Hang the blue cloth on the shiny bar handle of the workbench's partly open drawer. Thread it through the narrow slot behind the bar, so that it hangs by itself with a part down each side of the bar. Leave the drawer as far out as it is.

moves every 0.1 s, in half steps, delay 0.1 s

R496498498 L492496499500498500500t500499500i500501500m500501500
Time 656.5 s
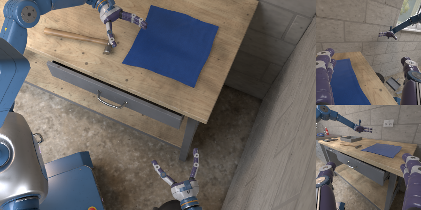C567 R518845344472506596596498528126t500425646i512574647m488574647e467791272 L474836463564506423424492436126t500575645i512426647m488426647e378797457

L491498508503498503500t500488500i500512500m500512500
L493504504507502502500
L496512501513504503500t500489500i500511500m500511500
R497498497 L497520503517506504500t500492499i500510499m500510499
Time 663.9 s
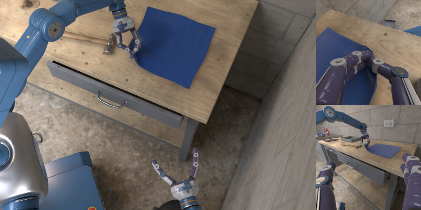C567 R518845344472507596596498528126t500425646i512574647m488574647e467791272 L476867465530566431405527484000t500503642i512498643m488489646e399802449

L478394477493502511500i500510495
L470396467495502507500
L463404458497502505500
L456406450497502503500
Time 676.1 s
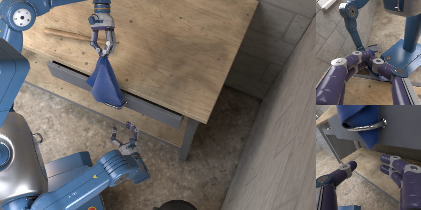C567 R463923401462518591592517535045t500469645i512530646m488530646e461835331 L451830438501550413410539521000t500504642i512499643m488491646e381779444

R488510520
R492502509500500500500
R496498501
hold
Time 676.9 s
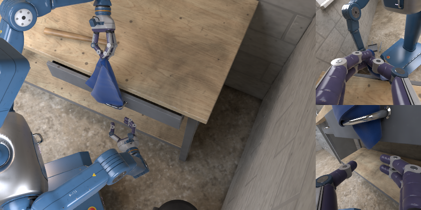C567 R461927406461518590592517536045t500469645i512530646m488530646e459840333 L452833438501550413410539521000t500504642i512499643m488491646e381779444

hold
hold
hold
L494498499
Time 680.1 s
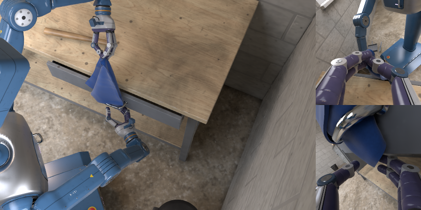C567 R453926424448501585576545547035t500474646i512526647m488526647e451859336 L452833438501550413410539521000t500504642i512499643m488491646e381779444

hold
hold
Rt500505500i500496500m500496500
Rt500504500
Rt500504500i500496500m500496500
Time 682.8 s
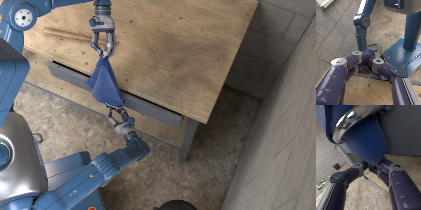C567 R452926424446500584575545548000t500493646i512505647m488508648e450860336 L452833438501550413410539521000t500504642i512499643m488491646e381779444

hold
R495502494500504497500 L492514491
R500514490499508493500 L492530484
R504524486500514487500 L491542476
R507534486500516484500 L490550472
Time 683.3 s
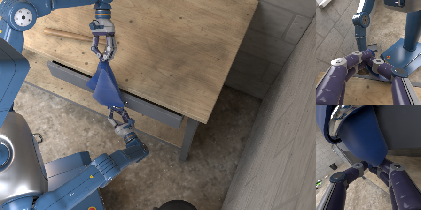C567 R454929423450503586579542545000t500493646i512505647m488508648e450860335 L451837436501550413411539521000t500504642i512499643m488491646e381779444

R508538485499518486500 L489552471503498503500
R510542484497518484500 L487550469504496505500
R511540485499518483500 L486544465505494506500
R510542484499520483500 L485542463506492508500
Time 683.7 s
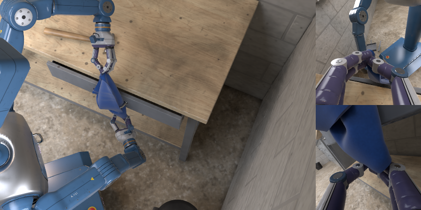C567 R457939421462509592588533533000t500493646i512505647m488508648e450863333 L450849429501551414409537521000t500504642i512499643m488491646e381780445

R508536485499518483500 L484538462507492512500
R507532486499516486500 L482538460509490514500
R504522489500512490500 L482538460509490514500
R501510492499508493500 L484538462506488513500
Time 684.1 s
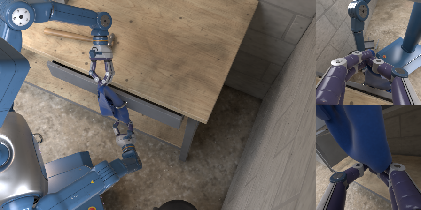C567 R461949419475513596595523522000t500493646i512505647m488508648e449869331 L448858420502556417405528517000t500504642i512499643m488490646e380779444

R495500494 L482544463506486513500
R493494495t500526484i500480489 L478554461505486512500
Rt500516490i500490493m500487492 L477560462502482512500
Rt500494498i500508499m500506498 L478564464500478510500
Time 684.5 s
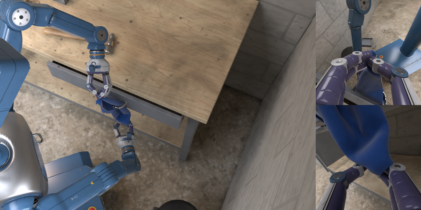C567 R462950419477514596596521520000t500494646i512505647m488508648e448871330 L445869412504559419402519508000t500504642i512499643m488490646e380778444

Rt500479500i500519500m500518499 L473564465499474508500
R495490494t500476500i500523500m500520499 L471562465496470508500i500511494
R502488480499500498500t500479501i500520501m500518500 L470558467496466508500m500519491
R510486465498502494500t500491500i500510500m500508500 L472554469496466508500
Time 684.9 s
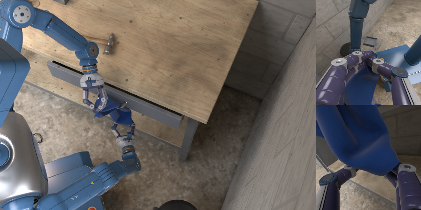C567 R462950418477514596596521519031t500475645i512523646m488523646e449871330 L441883404517557420401512488000t500503642i512499643m488490646e378784449

R520484452495502491500t500498500i500503500 L473550470498464507500
R525482446495502491500t500501500 L474550475497464505500
R527480441496502493500t500502500i500498500m500498500 L476550481495464507500
R528480440498500491500t500506499i500496499m500496499 L480552485495464507500
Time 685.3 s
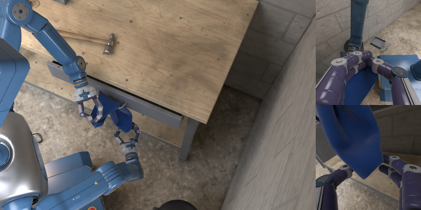C567 R468948408481519596597515516042t500470645i512529646m488529646e455862329 L438895397535555424408507462000t500503642i512499643m488490646e372794457

R537476428500500490500t500507498i500494499m500494499 L484554490497464505500
R542474416501500489500t500499500i500501500m500501500 L486558493497462505500
R542472413501500489500t500497501 L492558499499462506500
R544474415501500489500 L495560507501464504500
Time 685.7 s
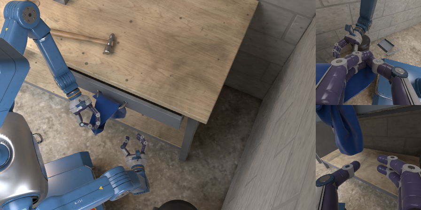C567 R477944392483521596599508515035t500474644i512525646m488525646e463854322 L437908394552555434421501439000t500503642i512499643m488490646e375804461

R537476425502500490500 L500560513503464503500
R530480439502498493500 L504560517505464503500
R520484458502498496500 L504550520505470503500
R511488473502500496500 L504540517504474502500
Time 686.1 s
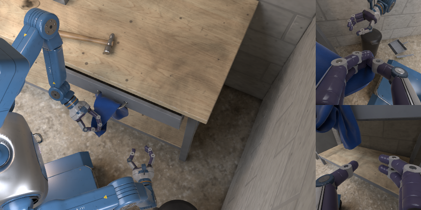C567 R485940377485521597599501516040t500471646i512528646m488528646e470849312 L438921397564558450439499421000t500503642i512499643m488490646e391812457

R500494487 L502526512503482500500
L498518507503488500500
L498508504
hold
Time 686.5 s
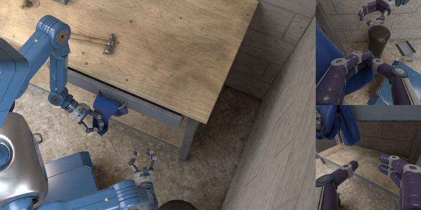C567 R486939375485520597599500515040t500471646i512528646m488528646e471848310 L439927399569559459448500414000t500503642i512499643m488490646e401817453

hold
hold
hold
hold
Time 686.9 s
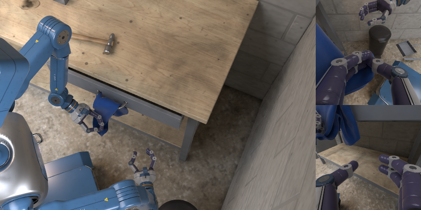C567 R486939375485520597599500515040t500471646i512528646m488528646e471848310 L439927400569559459449500414000t500503642i512499643m488490646e402818452

L496498501
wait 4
Lt500485491i500510495m500518491
Lt500495496i500500498m500509495
Lt500514502i500484502m500493499
Lt500520503i500477503m500483500
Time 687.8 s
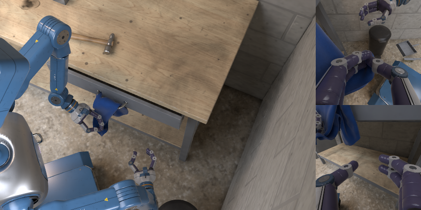C567 R486939375485520597599500515040t500471646i512528646m488528646e471848310 L439927400569559459449500414000t500503642i512498643m488490646e402818452

Lt500524504i500481503m500481501
Lt500519503i500484502
Lt500510501m500494500
hold
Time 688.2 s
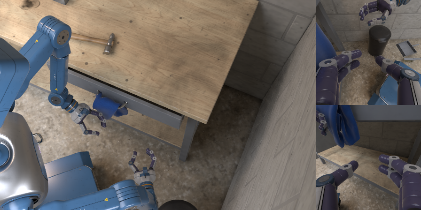C567 R486939375485520597599500515040t500471646i512528646m488528646e471848310 L439927400569559459449500414033t500525645i512478646m488473647e402818452

hold
hold
L492498499
L480496491
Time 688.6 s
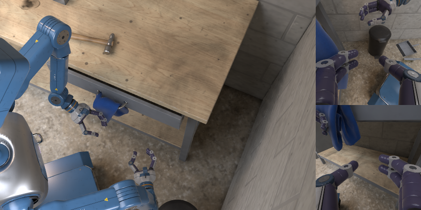C567 R486939375485520597599500515040t500471646i512528646m488528646e471848310 L439927400569559459449500414040t500529645i512473647m488472646e402818452

L469494481500502500500
L461492475499504498500
L456492472497506500500
L450490468497508500500
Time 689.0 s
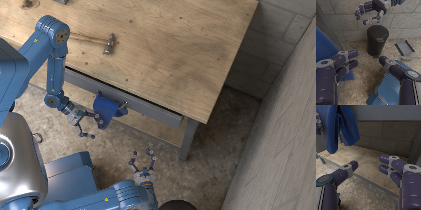C567 R486939375485520597599500515040t500471646i512528646m488528646e471848310 L434926396569559458448500415040t500529645i512472647m488472646e400819454

L447486464499510498500
L445484462497512497500
L448484465497512497500
L460488474497510497500
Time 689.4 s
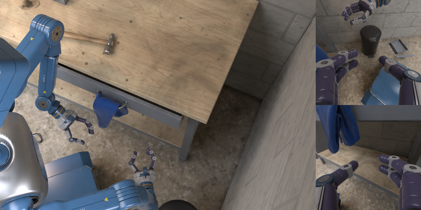C567 R486939375485520597599500515040t500471646i512528646m488528646e471848310 L424924388567558452442500418040t500529645i512472647m488472646e393824459

L470492483499508498500
L482494491
hold
hold
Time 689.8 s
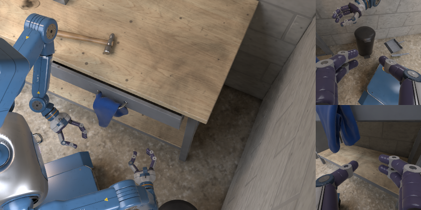C567 R486939375485520597599500515040t500471646i512528646m488528646e471848310 L419922384565556449438500422040t500529645i512472647m488472646e387826462

L496498501
hold
hold
hold
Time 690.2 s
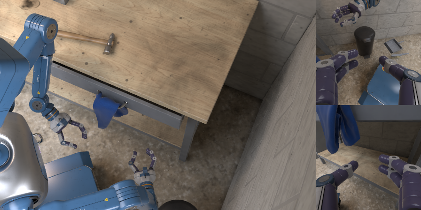C567 R486939375485520597599500515040t500471646i512528646m488528646e471848310 L419922384565556448438500422040t500529645i512472647m488472646e387826461

hold
hold
hold
hold
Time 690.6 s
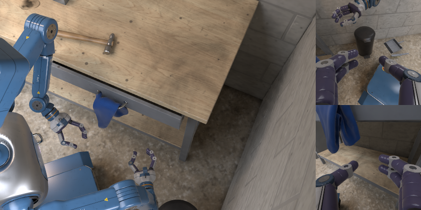C567 R486939375485520597599500515040t500471646i512528646m488528646e471848310 L419922384565556448438500422040t500529645i512472647m488472646e387826461

hold
hold
hold
hold
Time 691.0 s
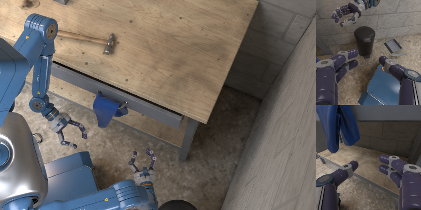C567 R486939375485520597599500515040t500471646i512528646m488528646e471848310 L419922384565556448438500422040t500529645i512472647m488472646e387826461

hold
hold
hold
hold
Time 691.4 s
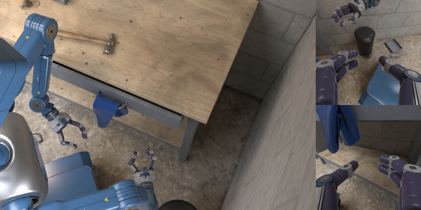C567 R486939375485520597599500515040t500471646i512528646m488528646e471848310 L419922384565556448438500422040t500529645i512472647m488472646e387826461

hold
hold
hold
hold
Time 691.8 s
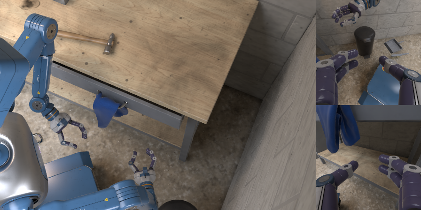C567 R486939375485520597599500515040t500471646i512528646m488528646e471848310 L419922384565556448438500422040t500529645i512472647m488472646e387826461

done
